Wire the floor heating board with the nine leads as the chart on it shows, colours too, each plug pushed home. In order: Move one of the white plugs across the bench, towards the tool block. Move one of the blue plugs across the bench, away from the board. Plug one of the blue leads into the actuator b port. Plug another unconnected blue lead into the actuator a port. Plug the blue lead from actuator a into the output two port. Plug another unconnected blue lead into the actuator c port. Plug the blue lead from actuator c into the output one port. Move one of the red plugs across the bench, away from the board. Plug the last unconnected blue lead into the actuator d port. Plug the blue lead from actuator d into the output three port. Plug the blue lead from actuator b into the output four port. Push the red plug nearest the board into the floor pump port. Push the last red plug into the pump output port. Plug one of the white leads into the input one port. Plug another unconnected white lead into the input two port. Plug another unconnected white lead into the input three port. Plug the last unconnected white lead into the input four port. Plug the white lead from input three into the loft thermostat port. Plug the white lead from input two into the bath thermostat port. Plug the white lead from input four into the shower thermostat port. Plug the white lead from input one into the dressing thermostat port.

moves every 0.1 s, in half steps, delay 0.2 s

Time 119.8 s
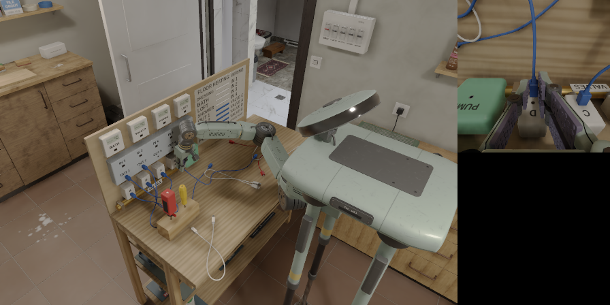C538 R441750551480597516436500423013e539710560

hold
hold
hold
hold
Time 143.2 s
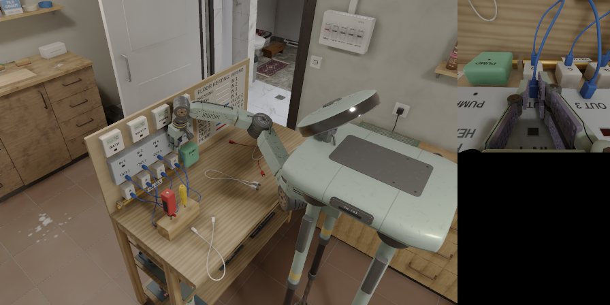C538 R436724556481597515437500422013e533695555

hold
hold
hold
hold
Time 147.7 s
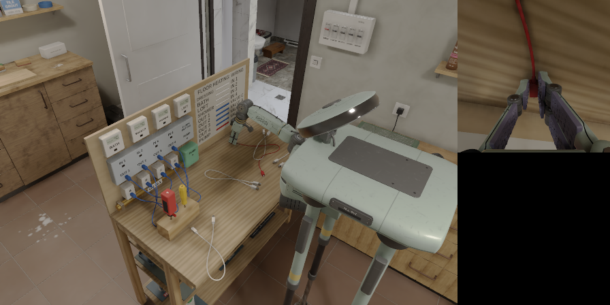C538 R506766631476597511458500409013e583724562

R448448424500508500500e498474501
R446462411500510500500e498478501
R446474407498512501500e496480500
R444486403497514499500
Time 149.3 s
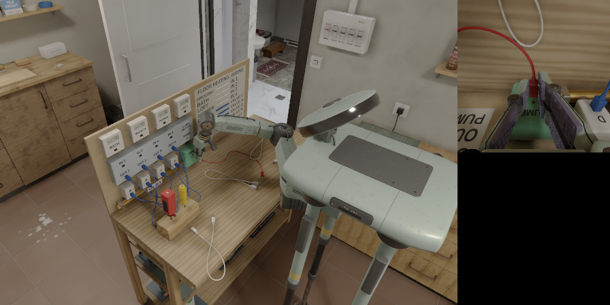C538 R461751572480597517436500423013e561714564

hold
R498500504499498498500
R492498507498498497500
R491498508
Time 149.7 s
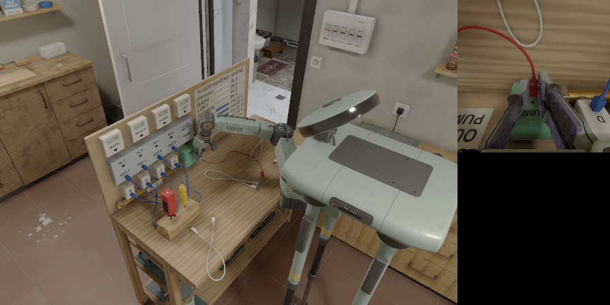C538 R461751572480597516436500423013e561714564

R492500507
R494500506
R492500507
R492500507
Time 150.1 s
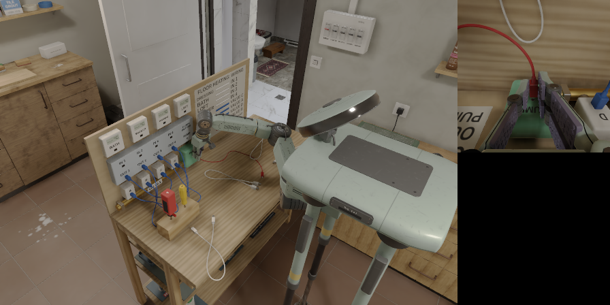C538 R459751574481597515437500423013e559714564

R491500505
R490500506
R490500506
R489500509e495490499
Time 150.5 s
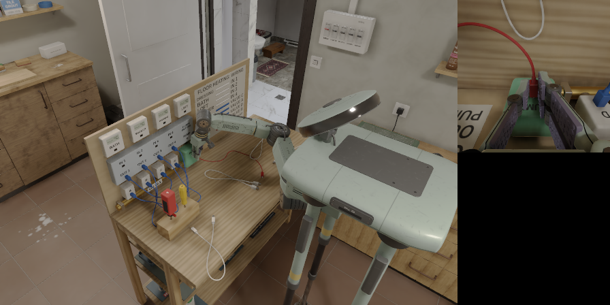C538 R458751575482597515437500423013e557713564

R487500510e495490499
R487500510e496502500
R489498509e496502500
hold
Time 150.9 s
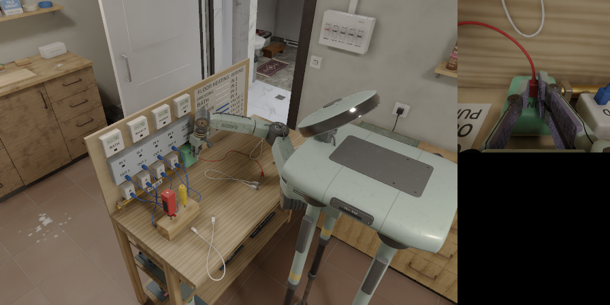C538 R457751576483597515437500423013e555712563

R493500504
R497500502
R497500499
R499500498
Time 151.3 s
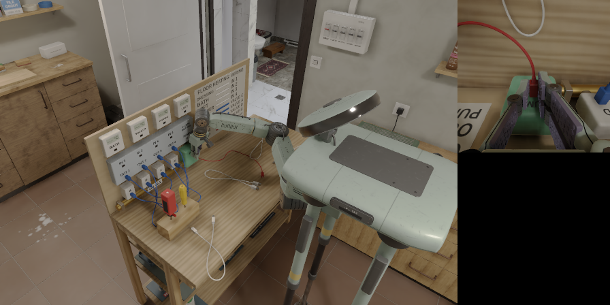C538 R457751576482597515437500423013e555712563

hold
hold
R497500499
R497500499500498500514
hold
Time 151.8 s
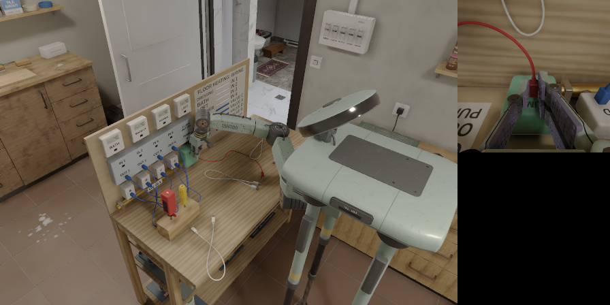C538 R457751576482597516436500423013e556713564

hold
hold
R502496499
R509478495498498501500
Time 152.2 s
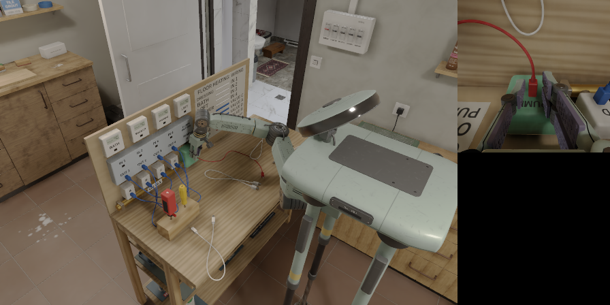C538 R457751575482597516437501422027e556713563

R521460492500492500500
R551460489500474500500
R580472486500456500500e583506500
R600486488500440500500e604516495
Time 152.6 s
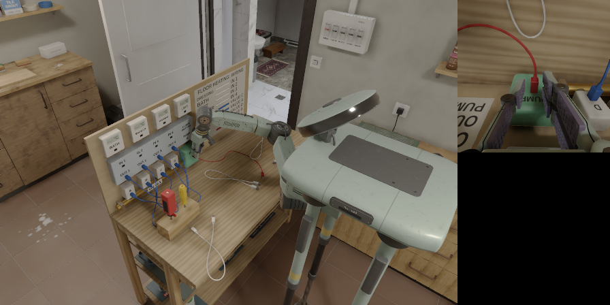C538 R460745574480597514442500419027e558711563

R610494487500426500500
R613502487497414499500
R611508488497408499500e590544480
R610514489499406498500
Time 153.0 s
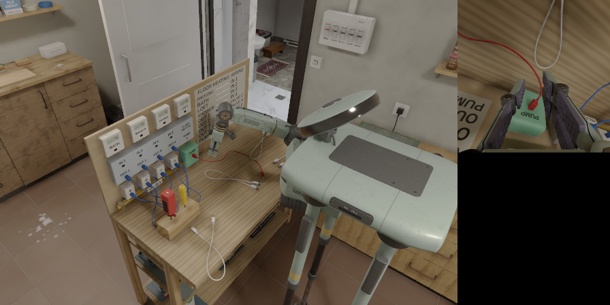C538 R482742571475597504486501401027e579715563

R609516488500404500500
R607520489497404499500
R610522489497404499500e588440456
R611528488499408498500e604376440
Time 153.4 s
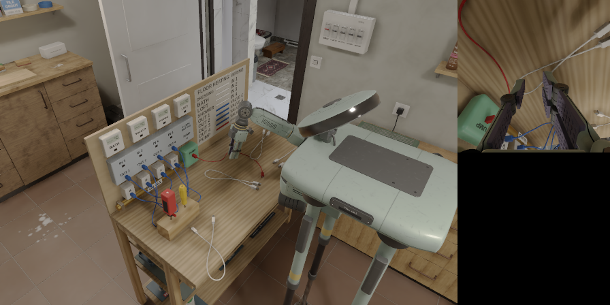C538 R506745569478597487554501416027e596726558

R610530487499416498500e578410443
R600540488497426499500e558464452
R586542489499440498500e549486460
R567542491499458498500e536498470
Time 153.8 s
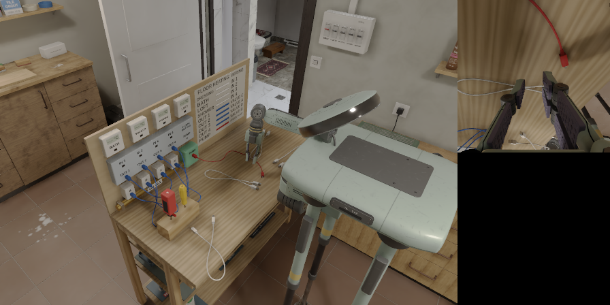C538 R530752566491597476595501468027e615712547

R541536495499474498500e521498481
R518520499500488500500e510494489
R506506499500496500500
hold
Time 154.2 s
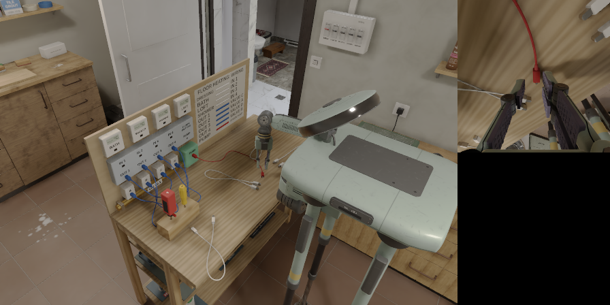C538 R542760565499597474600500496027e623710540

hold
R500522500500498500500
R501542497
R501540497500498500500
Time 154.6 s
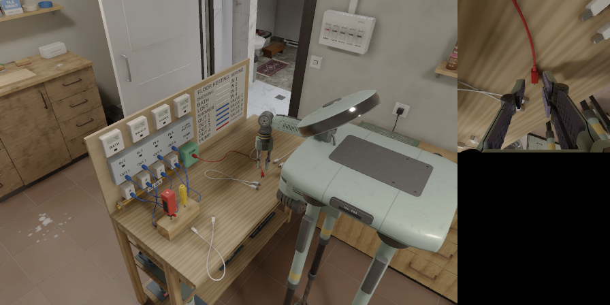C538 R543761565499597474600500496027e623710540

R500526500
R500516500
R500510500502500499473
hold
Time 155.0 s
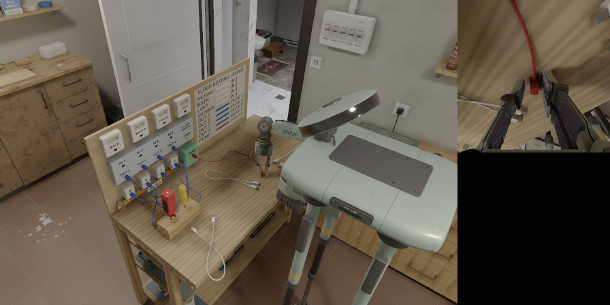C538 R543768564499596474600500498027e624715540

R500502500500500500500
hold
hold
hold
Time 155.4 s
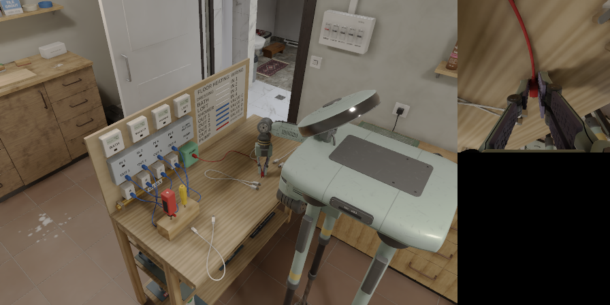C538 R543769564499597474600500498014e624715540

R498496501
R494474501500506500500e497478499
R484450500500512500500e492464502
R455434498500530500500e478460513
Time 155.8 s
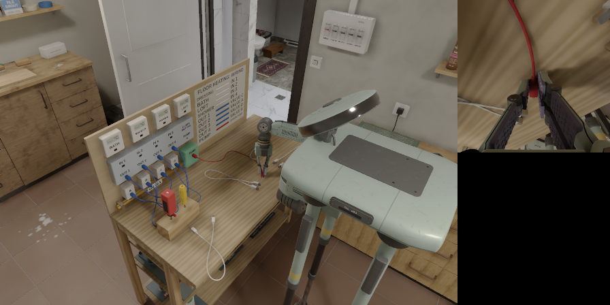C538 R542768564499597474600500497014e624715540

R427432501500550500500e464452521
R409434502500564500500e456448523
R402438502498574501500e454444520
R395442503499584503500e450434513
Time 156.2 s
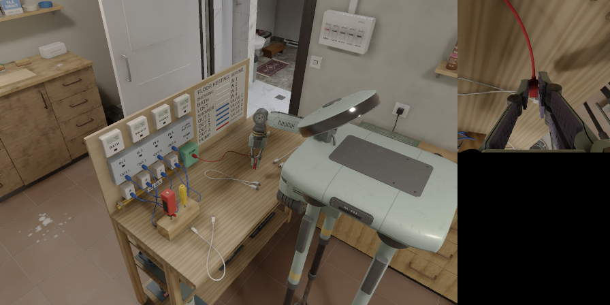C538 R531754564493597476595499469013e619706543

R392446505501590502500e449450516
R392448505501594502500e443480526
R390448506501598502500e434494534
R391452508501596502500e423494535
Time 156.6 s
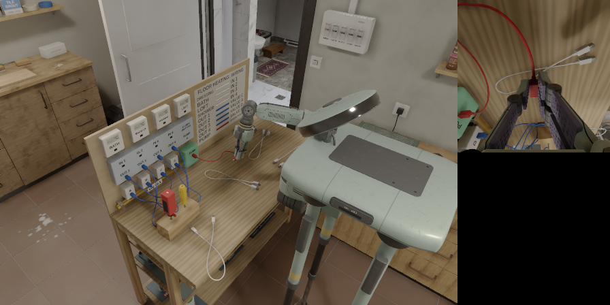C538 R508742565480597485558499418013e607693547

R393454507501592502500e409492535
R391456508501588502500e393500535
R390460511501582502500e378500529
R392468514502572499500e377490516
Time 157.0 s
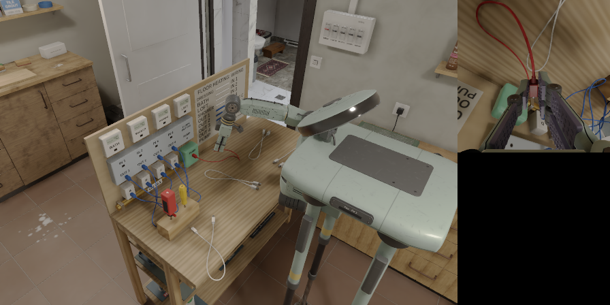C538 R484731566475597502490500401014e590691554

R396474517503562501500e381490507
R421488519503542501500e407506503
R447500520501526502500e437510502
R474504515501512502500
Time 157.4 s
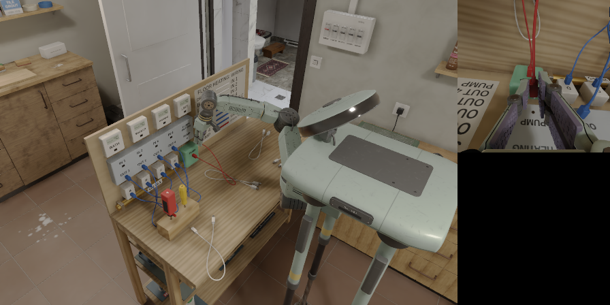C538 R459724570480597515441500419014e558690558

hold
hold
R502500499500500500500
hold
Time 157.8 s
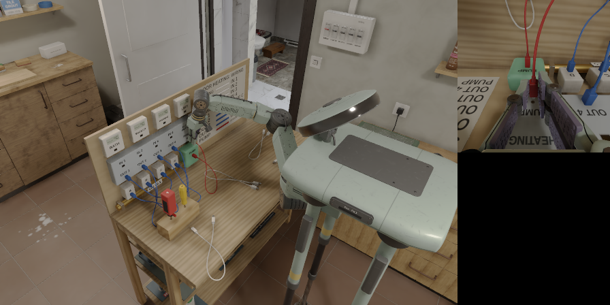C538 R456724571480597516436500423014e555691558

R500500500
hold
hold
hold
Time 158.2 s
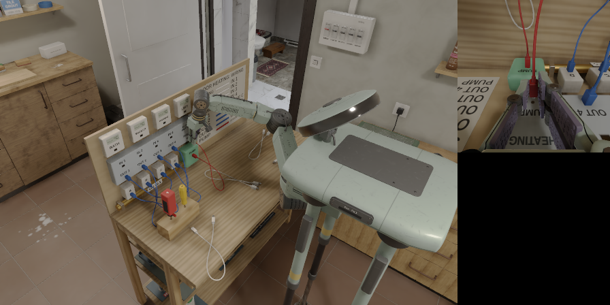C538 R456724571480597516436500423014e555691558

hold
hold
hold
hold
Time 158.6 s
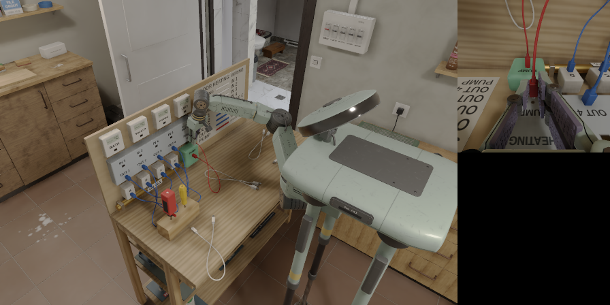C538 R456724571480597516436500423014e555691558

hold
hold
R498500501499500498500
R494500506498500497500
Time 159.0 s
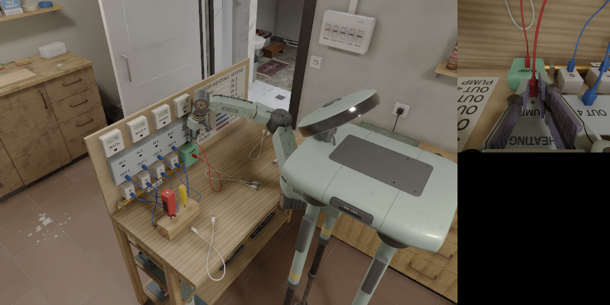C538 R456724571480597516436500423014e555691558

R492500507497500495500
R492500507497500495500
R492500507
R492500507
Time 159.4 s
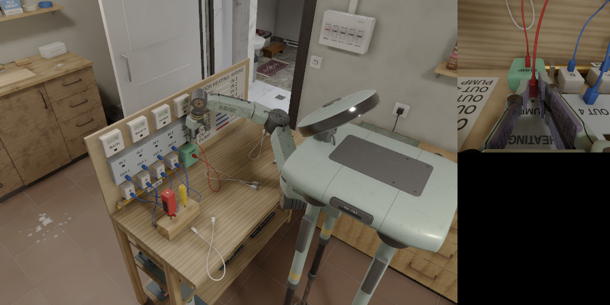C538 R455724572483597514436500423014e552691558

R492500507
R492500507
R490500506
R490500506
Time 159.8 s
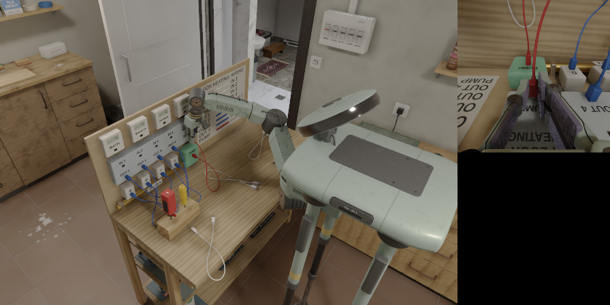C538 R453724574484598514436501423014e549691558

R490500506
R489500509
R487500510
R487500510
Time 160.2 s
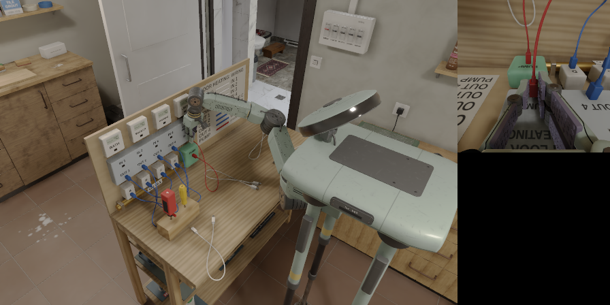C538 R452724575485598514436501423014e548691557

R489500509
hold
R493500504
R494500501
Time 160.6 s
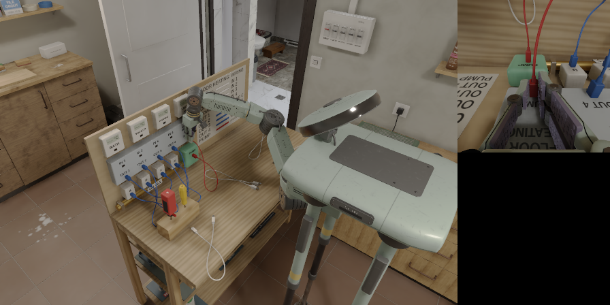C538 R451724575485598513437501423014e546692557

R497500499
R497500499
R497500499
hold
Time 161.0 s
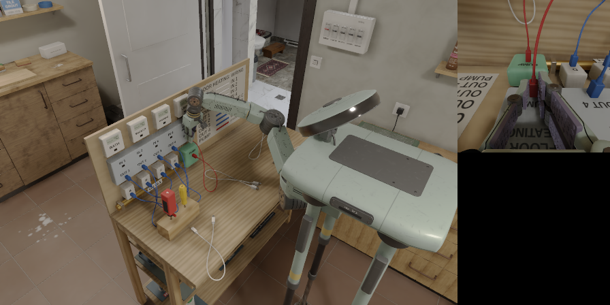C538 R452724575484598514436501423014e547692557

hold
hold
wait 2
R497500499499498503514
hold
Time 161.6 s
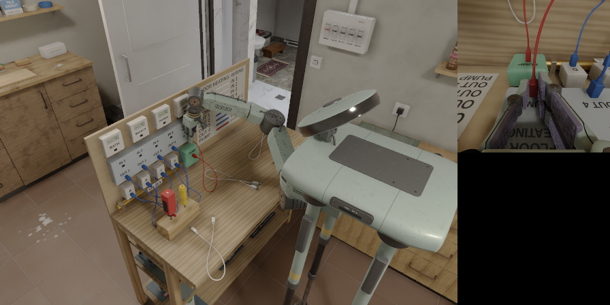C538 R452724575484598514436501423014e547692557

R497500499500500500500
hold
R502496499
R506478494
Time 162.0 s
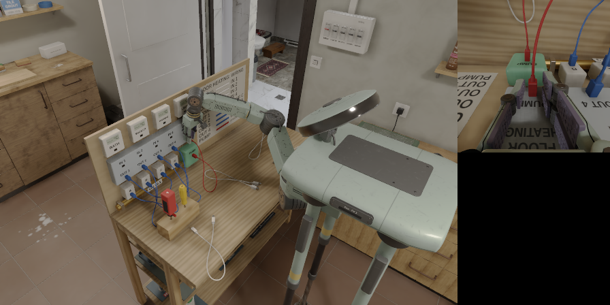C538 R451724575483598514437500423028e547692557

R516462488e512476493
R540470470e540478497
R564492451e569492504
R573520443e580506506
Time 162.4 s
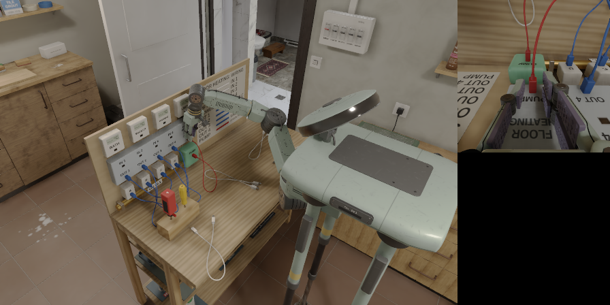C538 R455719572483598514437500423028e551688557

R572540442e578516508
R570552441e573520506
R567558440e570526505
R563560445e562528503
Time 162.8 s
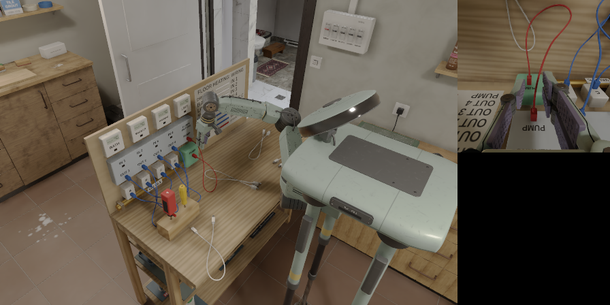C538 R469724561483597515437501423028e564690558

R557554451e556526500
R544542460e543520498
R532528472
R517516485
